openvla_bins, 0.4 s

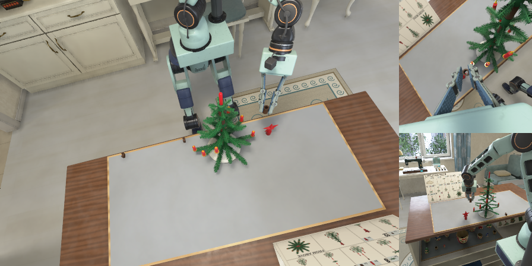R 231 -92 716, -2 81 59, -96 -19 22, 18. Camera 849, -13 -43 -90

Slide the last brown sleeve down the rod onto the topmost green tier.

95 124 64 132 143 162 0
